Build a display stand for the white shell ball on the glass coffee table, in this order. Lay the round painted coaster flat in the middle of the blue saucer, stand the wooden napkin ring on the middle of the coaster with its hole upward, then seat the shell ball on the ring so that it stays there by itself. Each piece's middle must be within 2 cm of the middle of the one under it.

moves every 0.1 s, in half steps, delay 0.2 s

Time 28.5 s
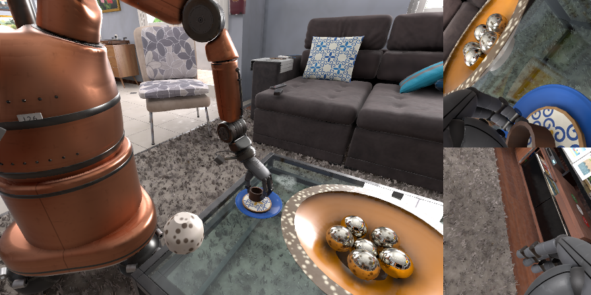C526 R392565307500600499515499401081t513490603i518589604m503590605r489590602e325477319 L527611389500600500419500559033t513487605i518441605m503441606r490448602e490493405

L500516500
L500514500t501489499i499506499m500504499
Lt500496500i500502500m500501500
Lt500501500i500499500m500499500r500499500
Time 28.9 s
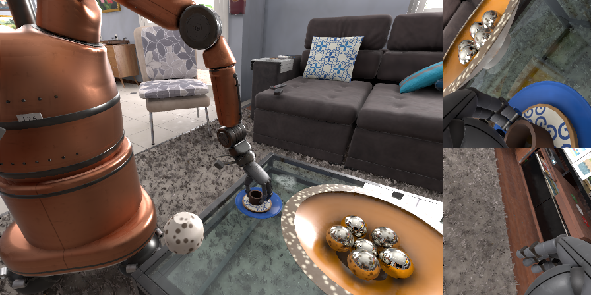C526 R392565307500600499515499401081t513490603i518589604m503590605r489590602e325477320 L527614388500600500419500559033t513487605i518442605m503442605r490448602e488497405

Lt500503500i500497500m500497500r500496500
Lt500505500i500495500m500495500r500494500
Lt500514499i500481499m500482499r500479501
Lt500509500i500484500m500484500
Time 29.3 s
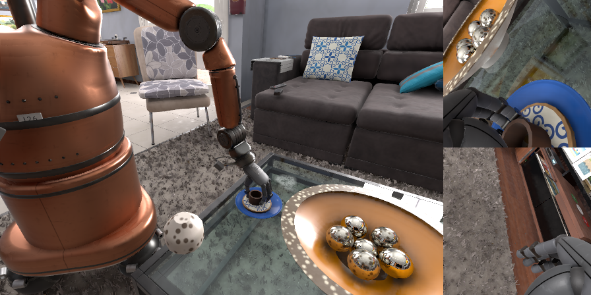C526 R392565307500600499515499401081t513490603i518589604m503590605r489590602e325477320 L527615388500600500419500559037t513490605i518440606m503440606r490447602e488498405

L502502500t500504500i500489500
Lt500499500m500497500r500492499
hold
hold
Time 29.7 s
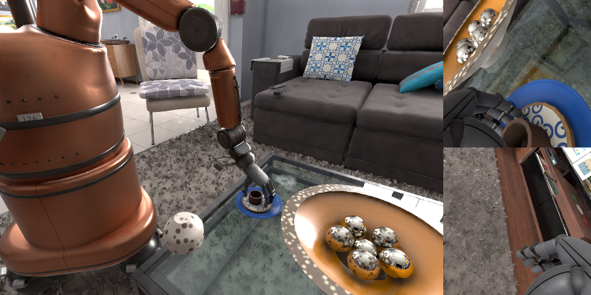C526 R392565307500600499515499401081t513490603i518589604m503590605r489590602e325477320 L527615388500600500419500559063t512500605i518423606m503424605r490427603e488498405

hold
L502476500t500507500i500494500m500493500r500493500
L500446500t500516497i500483496m500481497r500483497
L496422496t500523492i499476489m500472489r500471488
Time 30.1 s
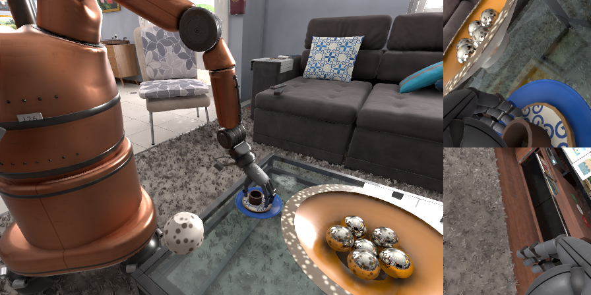C526 R392565307500600499515499401081t513490603i518589604m503590605r489590602e325477320 L527615388500600500419500559062t512498605i518423606m503424605r490423602e488498405

L485416489t501524488i500477487m500479490r500477489
L460438469t500516490m500487491
L433470453t499508493m500494496r500495496
L420490442t500503497
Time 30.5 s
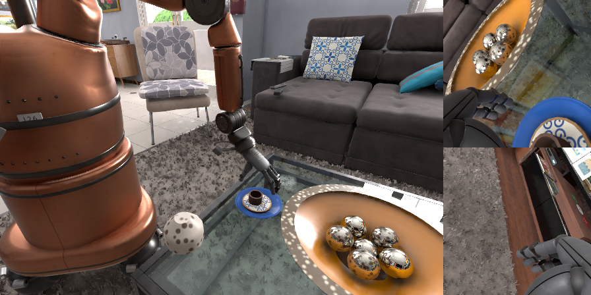C526 R392565307500600499515499401081t513490603i518589604m503590605r489590602e325477319 L525600387500600500419500559080t513520598i517400597m503398598r490397594e493481402

L418500440
L418504440
L416504440
L416502438
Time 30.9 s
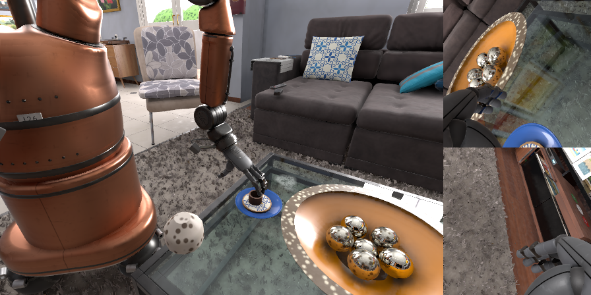C526 R392565307500600499515499401081t513490603i518589604m503590605r489590602e325477319 L510595376500600500419500559080t513528592i518393592m503393594r490392590e492476391

L416502438e478494446
L418504440
L420504442
L431502449
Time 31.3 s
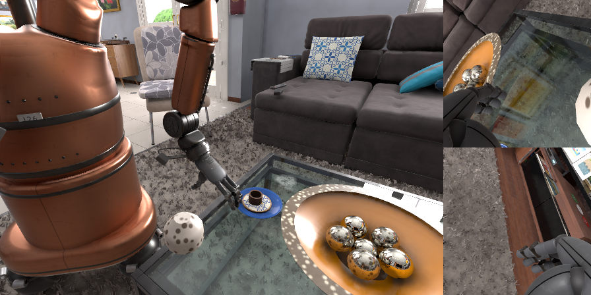C526 R392565307500600499515499401081t513490603i518589604m503590605r489590602e325477320 L492595362500600500419500559080t513528592i518393592m503393594r490392590e487477378

L447502462
L471502480
L490504493
hold
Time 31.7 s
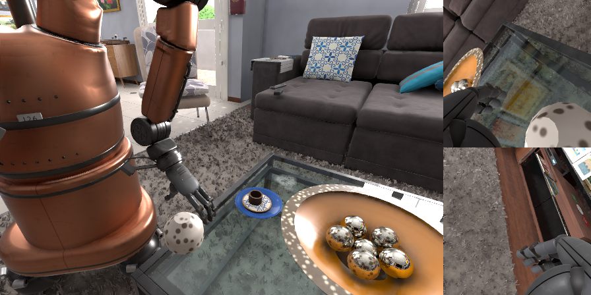C526 R392565307500600499515499401081t513490603i518589604m503590605r489590602e325477319 L477595352500600500419500559080t513528592i518393592m503393594r490392590e481479368

hold
L500520498
L500538498
L498548500
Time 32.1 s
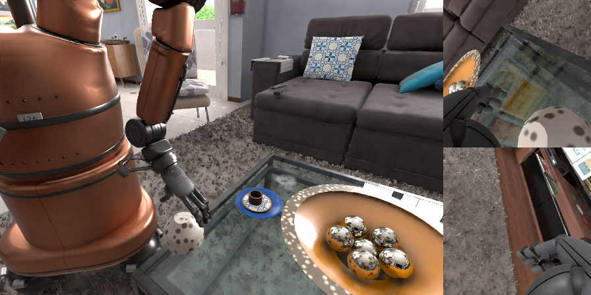C526 R392565307500600499515499401081t513490603i518589604m503590605r489590602e325477320 L476595351500600500419500559080t513528592i518393592m503393594r490392590e480480368

L498552500t500498502i500503502m500503502r500503503
L498546500t500493505i500505503m500503501
L500536498t500498502i500503502m500502502r500502502
L500520498t500491505i500505503m500503501
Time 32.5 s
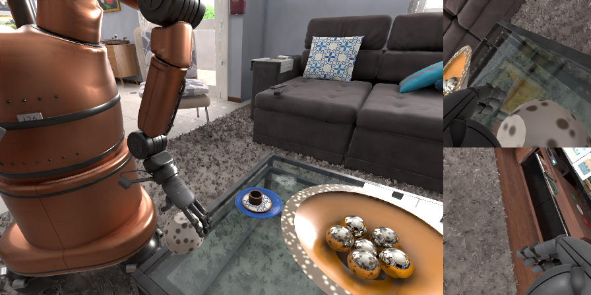C526 R392565307500600499515499401081t513490603i518589604m503590605r489590602e325477319 L475604350500600500419500559080t513528592i518393593m503393594r490393591e478488368

L500508500t500502499i500499500m500500501
Lt500493503i500505502m500503501
Lt500504497i500498499m500499500
Lt499500500i500503503m500504503r500505504
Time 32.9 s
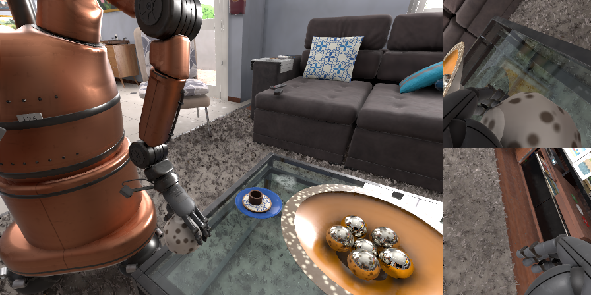C526 R392565307500600499515499401081t513490603i518589604m503590605r489590602e325477319 L475609350500600500419500559080t513522596i518397596m503396596r490395593e476492368

Lt500500501
Li500505503m500504503r500506504
Lt500498501i500507504m500504503r500506504
Lt500498501m500504503r500506504
Lt500498501i500504503m500505503r500506503
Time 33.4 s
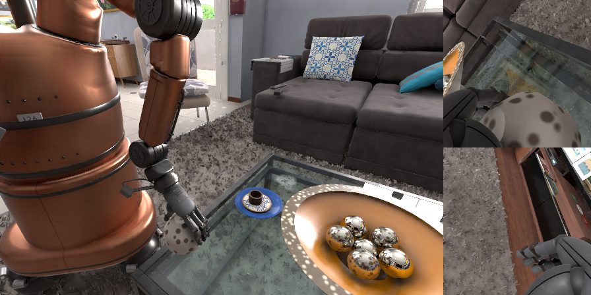C526 R392565307500600499515499401081t513490603i518589604m503590605r489590602e325477319 L475609350500600500419500559080t513521598i518401598m503400599r490400596e477492368

Lt500497502i500499499m500505503r500507503
Lt500497502m500505503r500506502
Lt500501499m500505503r500505502
Lm500502501r500504501
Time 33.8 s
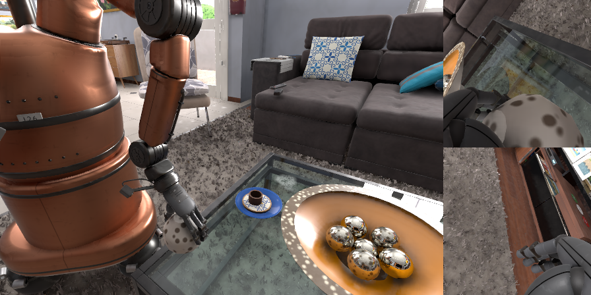C526 R392565307500600499515499401081t513490603i518589604m503590605r489590602e325477319 L475609350500600500419500559080t513519599i518405601m503405602r490407601e477492368

Lt500494502i500503502m500501500r500500501
Lt500487505i500507503m500503500r500499500
L500500500t500482505i500510503m500505500
L500482500t500486504m500507501r500501500
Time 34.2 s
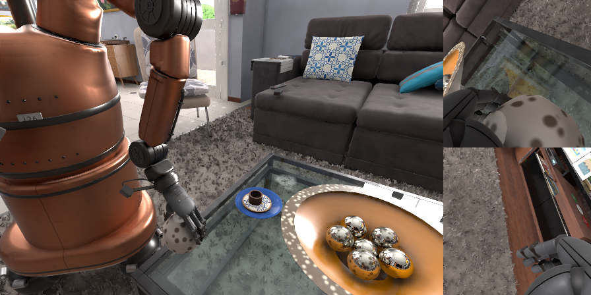C526 R392565307500600499515499401081t513490603i518589604m503590605r489590602e325477319 L475609350500600500419500559080t513519599i518404600m503408604r490412602e477492368

L502460500t500486503i499509503m500510501r500505501
L512436507t499488503m501511502e530420502
L527426518t498488503e537408515
L549444538
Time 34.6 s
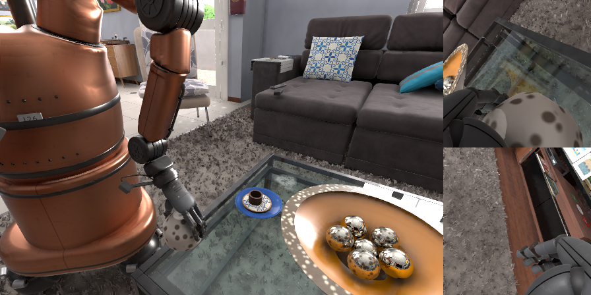C526 R392565307500600499515499401081t513490603i518589604m503590605r489590602e325477319 L475604350500600500419500559080t514513601i518407601m503407604r490410602e478488368

L570470553
L580490560
L584500562t497487503i500508503
L584504562
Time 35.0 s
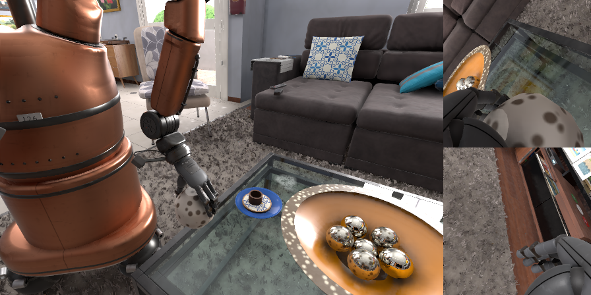C526 R392565307500600499515499401081t513490603i518589604m503590605r489590602e325477319 L485592358500600500419500559080t514515601i518407602m503408604r489411602e485475374

L584504562
L586504562
L584504562
L580504558t496488503r501504501
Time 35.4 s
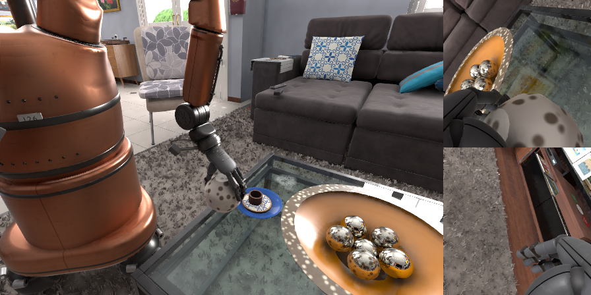C526 R392565307500600499515499401081t513490603i518589604m503590605r489590602e325477319 L503592371500600500419500559080t513515601i518407602m503408604r489411602e491473386

L576502556
L563502547
L546502533
L525502518t499487503
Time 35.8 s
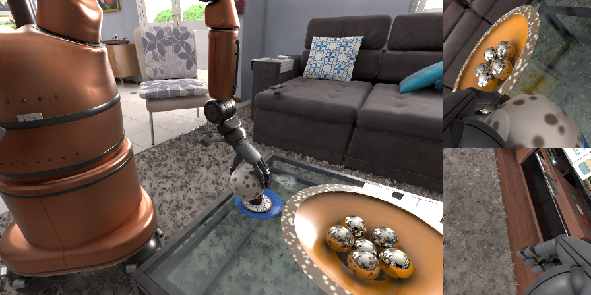C526 R392565307500600499515499401081t513490603i518589604m503590605r489590602e325477320 L520593384500600500419500559080t512515601i518407602m503408604r490411602e494473399

hold
hold
hold
Lt499489502r500505501
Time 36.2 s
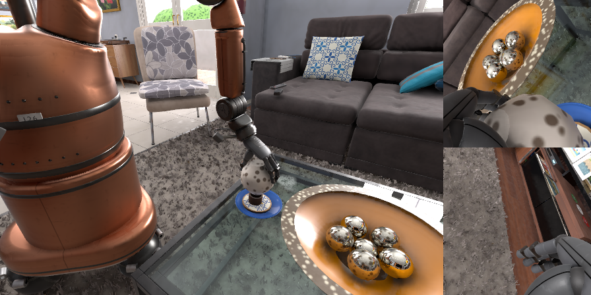C526 R392565307500600499515499401081t513490603i518589604m503590605r489590602e325477320 L526593389500600500419500559080t512515601i518407602m503408604r490411602e495474403

hold
L500502498
hold
hold
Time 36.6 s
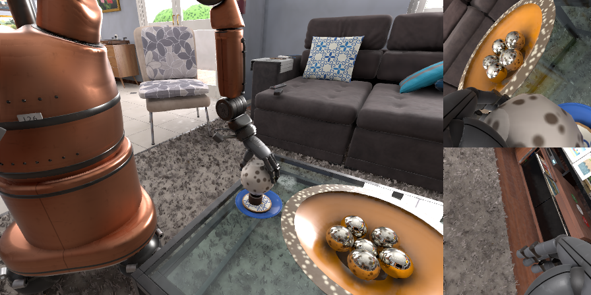C526 R392565307500600499515499401081t513490603i518589604m503590605r489590602e325477319 L526593389500600500419500559080t513514601i518407602m503408604r490411602e495474403

L500500500
hold
L502502500
L502512500
L500520502
L500522502i499509503m501511502r501506501
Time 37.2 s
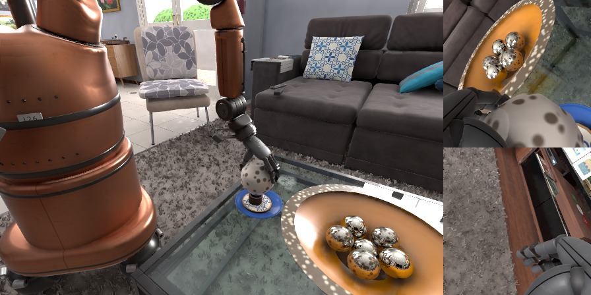C526 R392565307500600499515499401081t513490603i518589604m503590605r489590602e325477319 L526593388500600500419500559080t513514601i518407602m503408604r490411602e495474403

L500518500
L502512500
L500508500t498492502i499506502m501508501r500504501
Lt499497501i500502501m500503501r500501500
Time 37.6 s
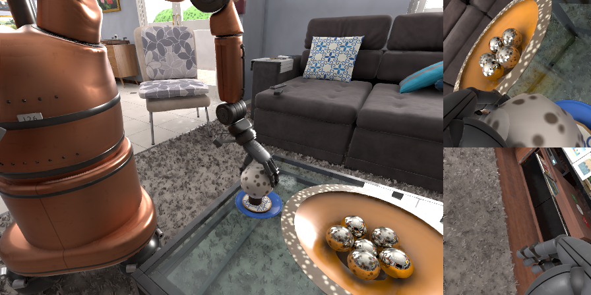C526 R392565307500600499515499401081t513490603i518589604m503590605r489590602e325477319 L526596389500600500419500559080t513514601i518407602m503408604r490412602e494478403

Lt500501499i500499499m500499499r500499500
Lt500503498i500497498m500497498r500497499
Lt501505498i500495497m500495497r500495498
Lt501512493i500484488m500484488r500482488
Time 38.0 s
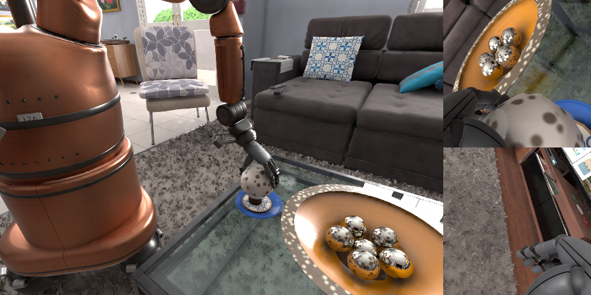C526 R392565307500600499515499401081t513490603i518589604m503590605r489590602e325477319 L526597389500600500419500559080t513516600i518406601m503407604r490410602e494478404

Lt498513490i500487490m500487490r500485490
Lt498509492i500491493m500489491
Lr500493495
Lt500501499
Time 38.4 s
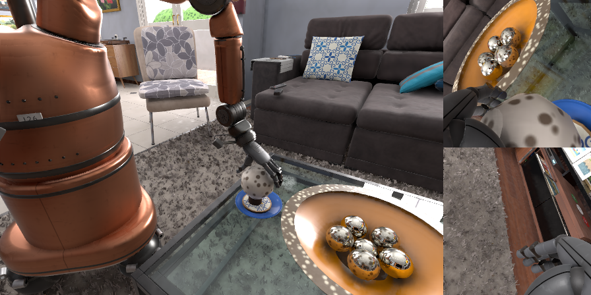C526 R392565307500600499515499401081t513490603i518589604m503590605r489590602e325477319 L526597389500600500419500559080t513529593i518392591m503393594r490395592e494479403

hold
Lr500499499
Lm500501500
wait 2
L500484500
L500460500
